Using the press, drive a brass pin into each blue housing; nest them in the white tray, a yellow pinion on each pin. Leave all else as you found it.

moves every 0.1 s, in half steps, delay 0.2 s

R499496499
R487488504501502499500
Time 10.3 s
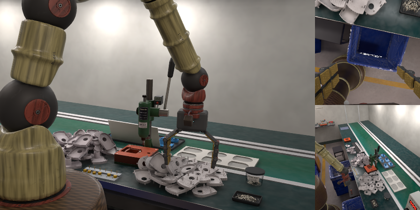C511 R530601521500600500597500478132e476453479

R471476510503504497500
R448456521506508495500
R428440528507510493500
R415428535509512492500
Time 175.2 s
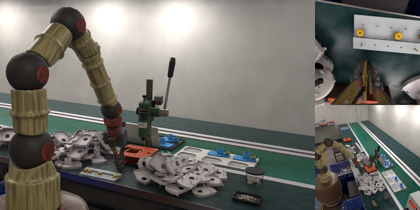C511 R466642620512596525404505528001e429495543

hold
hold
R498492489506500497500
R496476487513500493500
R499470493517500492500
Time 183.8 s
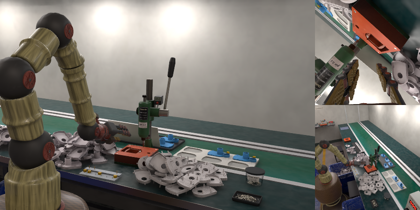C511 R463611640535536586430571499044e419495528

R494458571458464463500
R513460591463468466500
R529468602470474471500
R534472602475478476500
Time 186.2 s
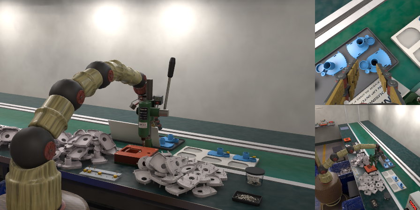C511 R507621714539589524547503412044e445542600

R503500494
Re503534503
Re501534504
hold
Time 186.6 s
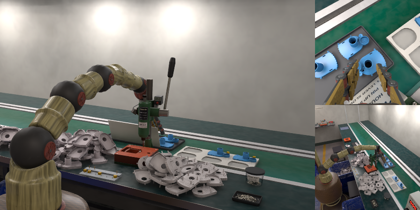C511 R509624713541589521547499412044e445544600

hold
hold
hold
R500496494
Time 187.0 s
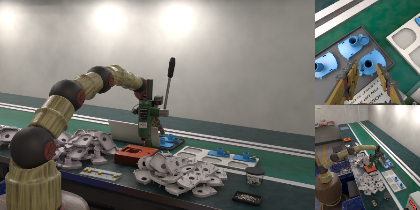C511 R509624713541589521547500412044e445545600

hold
R500496494
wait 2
R507510499
R514524501
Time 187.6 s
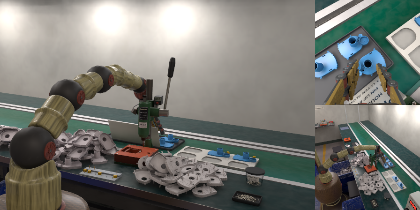C511 R509624712541589521547500412044e445545600

R520536504
R521534505
R517530503
R511520500
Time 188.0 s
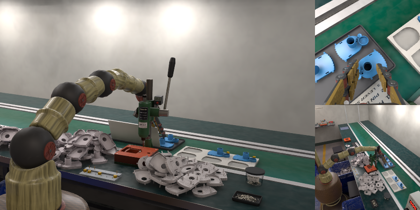C511 R512631714540589521547499412044e447551602

R504506499
hold
hold
R500496497503500500472
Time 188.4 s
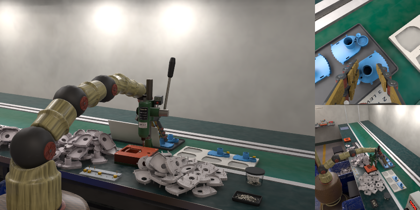C511 R514634714541589521547499412044e448554603

hold
R500496497500500500500
hold
R499498496
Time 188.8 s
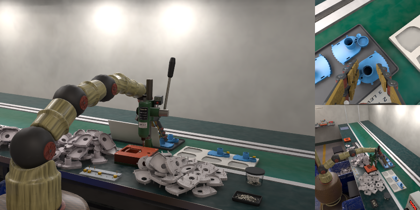C511 R514634715541589522547500412044e448554603

hold
hold
hold
hold
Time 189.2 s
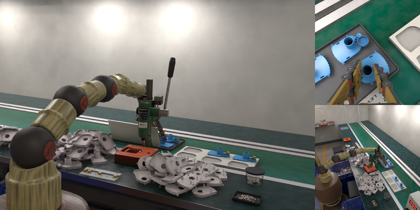C511 R514634715541589522547500412028e448554603

hold
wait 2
R499474496
R497448497501500499500
R483416499504498496500
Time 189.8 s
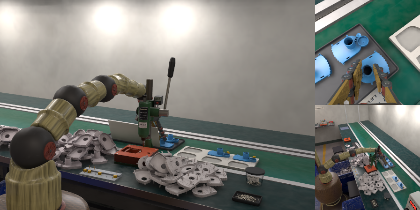C511 R514634715541589521547500412028e448554603

R462404500505498493500
R439402505508498488500
R423412505509498483500
R415420505511498482500
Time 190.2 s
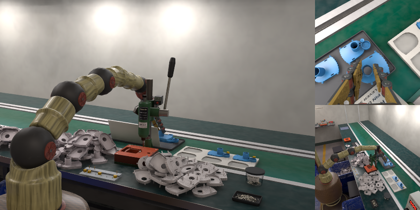C511 R507616716545586525549501413028e442541599

R412420502511498482500
R413424488509498483500
R412434470506498486500
R416448447500500489500
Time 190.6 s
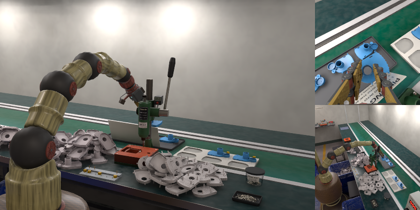C511 R492602717554578532550501413028e429527593

R421462426495502491500
R431482411490502495500
R440496400487502498500
R448504393483502499500
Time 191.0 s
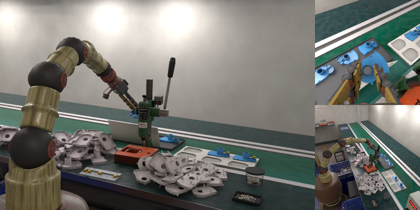C511 R473593703560573532550496414028e419514581

R451506390482502501500
R453512391482502501500
R460518389481502504500
R473528389483502508500
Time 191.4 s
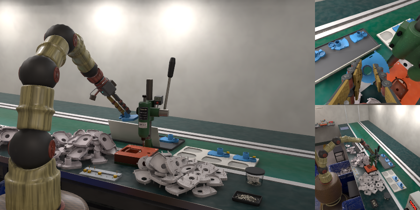C511 R463594685561575525550488414028e414504568

R486536388484504512500
R500546388484504515500
R510554393484504518500
R514556394489504521500
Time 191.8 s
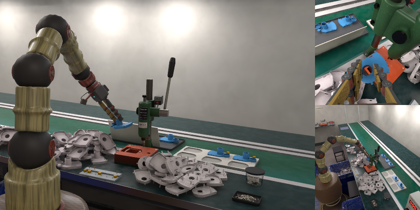C511 R458601663557580516550482415028e413498557

R515556396496506520500
R514548394508506517500
R514548394516504515500
R512552404519504512500
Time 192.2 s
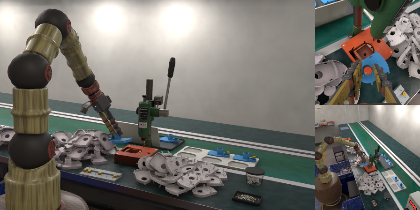C511 R460613642547588511550484415028e416494545

R509560421517504509500
R505568455
R502570482503500503500
R500554497
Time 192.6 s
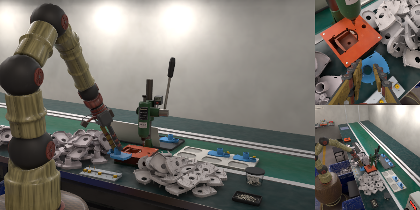C511 R462624625541589521548499412028e417494535

R500534497
Re499522501
R500500497
hold
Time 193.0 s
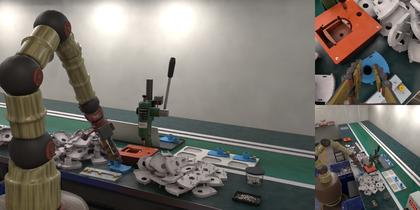C511 R462635624540589521548499412028e418498538

R501498499
hold
R500498497500500500510
hold
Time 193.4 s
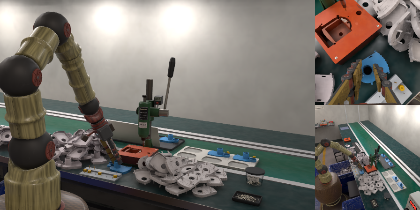C511 R462635624540589521548499413028e418499538

hold
hold
hold
hold
hold
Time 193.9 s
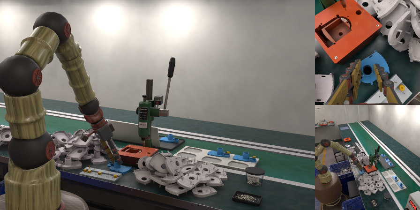C511 R462635624540589521548499413038e418499538

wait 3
R501496499
hold
hold
R501498499
hold
hold
R495476494
R488458490497498500506
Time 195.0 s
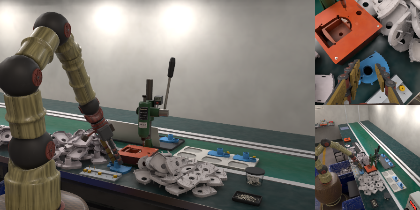C511 R462635624540589521548499413038e418499538

R485450489479490503500
R486460494457480510500e508484541
R493478501444472516500
R496490501440466520500
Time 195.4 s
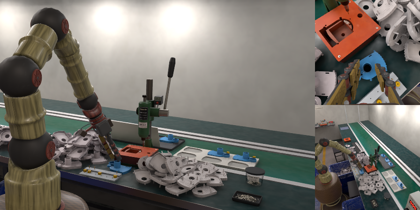C511 R460628623538591515552492415041e418494538

R500498497444458525500
R503496497451452526500
R506496495462448530500
R507494493470444533500
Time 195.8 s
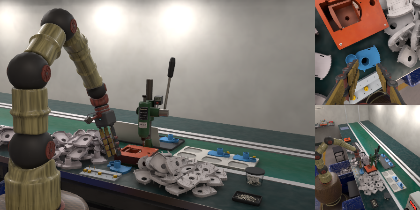C511 R459626623524596486574472439044e423497553

R510494493479440536500
R512494495484438536500
R510496493490438536500
R510496493494440538500
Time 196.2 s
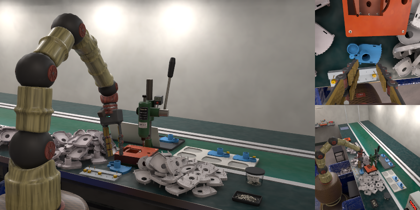C511 R460626623510596474597484479044e428499559

R513496493498440540500
R513496496503440541500
R513496496508440541500
R511494498515440540500
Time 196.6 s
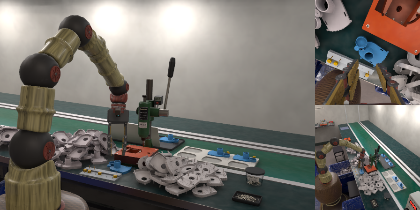C511 R462625622496596473597510522044e433501560

R511496498520442539500
R513498499525444539500
R514498501531446537500
R514498501537446534500
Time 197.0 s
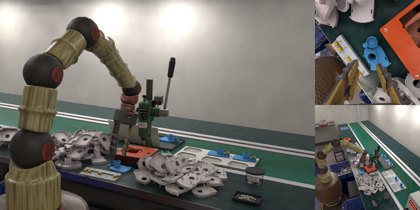C511 R465625622477595479570531564044e440501559

R514496501541448533500
R513496502544450530500
R513498502543454526500
R511498503539460521500
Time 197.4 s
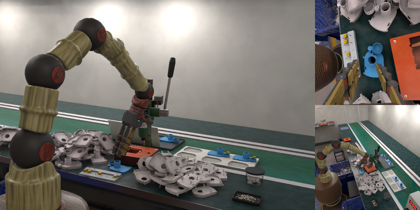C511 R468625623462592492539524589044e446502556

R508498503531470515500
R506496500522480509500
R501496499513490505500
hold
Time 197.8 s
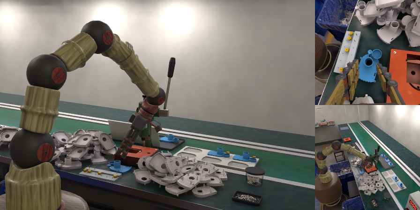C511 R470625624451587503513503599044e450504554

R499498499
hold
hold
hold
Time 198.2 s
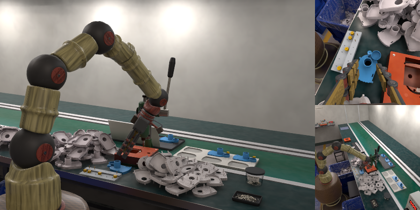C511 R470625624450586505510500599044e451504554

hold
R497496497
hold
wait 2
R490514501
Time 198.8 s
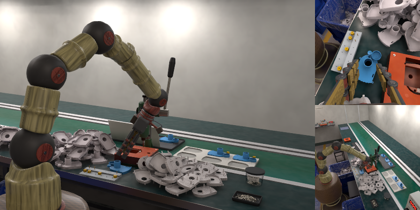C511 R470625623450586505511500599044e451504554

R481530504
R473544503
R473542503
R476536500
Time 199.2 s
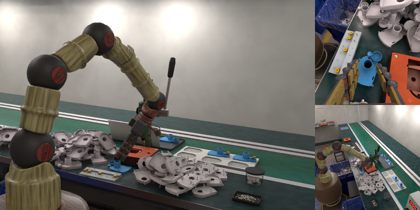C511 R467630624450586505511500599044e451506556

R483526499
R490512498
hold
hold
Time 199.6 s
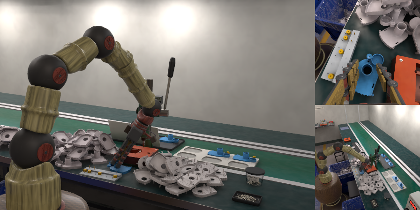C511 R463637625450586505510500599044e450508558

R501496499500500500472
hold
hold
hold
hold
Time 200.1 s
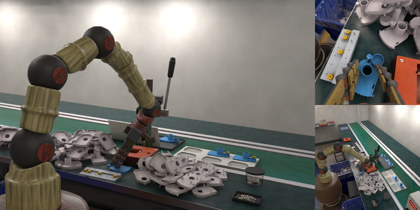C511 R463637625450586505510500599044e450508558

hold
hold
hold
hold
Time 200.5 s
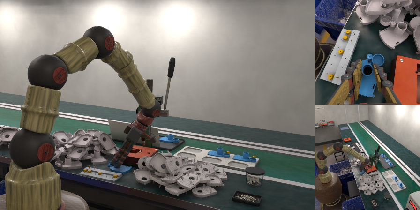C511 R463637625450586505510500599029e450508558

hold
hold
hold
R499474499
R500450500497504497500
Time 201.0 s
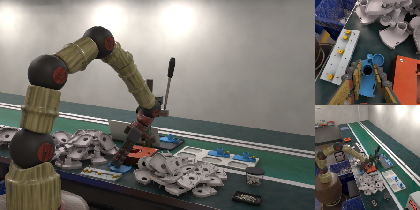C511 R463637625450586505510500599028e450508558

R500422508491516487500
R499412517480532478500
R499420525476544471500
R500440530474552466500
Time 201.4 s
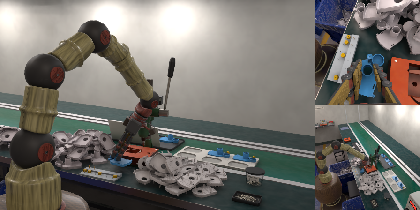C511 R463624626457590504522506597028e444501553

R503454530477558464500
R503456530482562462500
R503460524486564464500
R502466520491564467500
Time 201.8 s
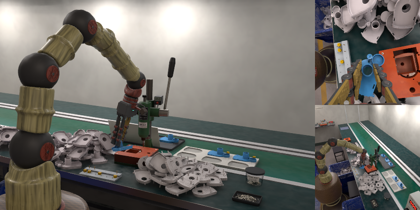C511 R464613633485599501564509576028e434495551

R502474517494566470500
R504480516498568472500
R504486513501570472500
R502490509504570475500
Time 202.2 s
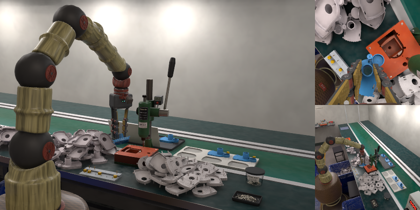C511 R464608637505600499592495539028e428492550

R503494506507568475500
R504498504509568475500
R503500506514568476500
R502502509515570478500
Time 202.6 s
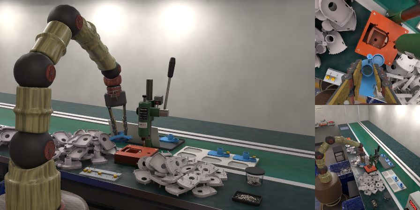C511 R464608639522597497597478492028e424493551

R501504510519568480500
R501506513522566480500
R501506516528566480500
R501508521529566481500
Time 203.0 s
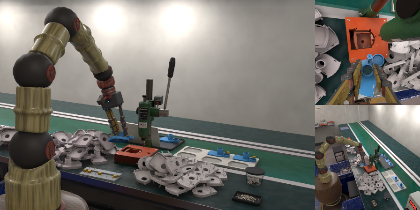C511 R465609641533594496582469451028e421495554

R499512528533564483500
R499516531536562486500
R497516532540560487500
R502518531541560489500
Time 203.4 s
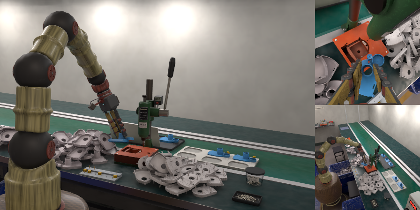C511 R464612647543590499547476415028e419498558

R516528529537554490500
R532536525531544493500
R538534517520526495500
R531524507510510499500
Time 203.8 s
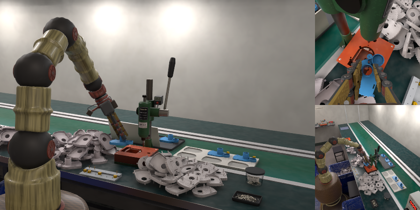C511 R468619654550586504508500400028e419504563

R517508498
R507500496
hold
hold
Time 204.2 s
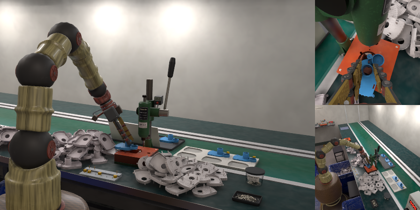C511 R471622655551586505506502400028e421506564

hold
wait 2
R502494496
hold
hold
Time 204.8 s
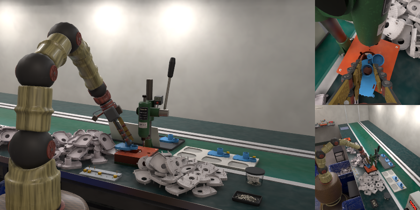C511 R471622655551586505506502400028e421506565

hold
R513504499501500504500
R524510500500500508500
R531512498500502508500
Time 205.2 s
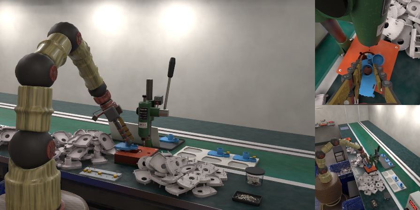C511 R473623655549587505506502400028e421506565

R530508500500500506500
R526506498
R520502498
R516502496
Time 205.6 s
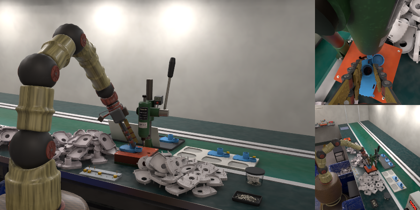C511 R478625655546589504506502400028e425507566

R513502499
R507504499500500497500
R500506497500500494500
R497506497502500493500
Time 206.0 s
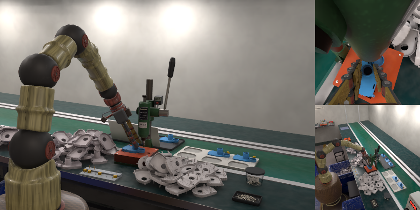C511 R480626655546589504506501400028e426508567

R497506497502500493500
R499502499
hold
hold
